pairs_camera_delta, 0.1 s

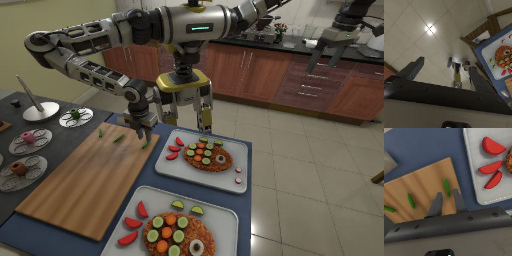R -187 36 675, -5 73 68, 93 29 -24, 26. L 459 -219 607, -5 73 68, -90 26 -34, 110. Base. Camera 1357, 5 -73 -68

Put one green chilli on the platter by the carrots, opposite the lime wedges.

R: position x=-1 y=+3 z=+1 rotation rx=-0.1 ry=+0.8 rz=+0.5 | L: position x=+0 y=+0 z=+0 | base forward=+0 left=+0 turn_left=+0.0
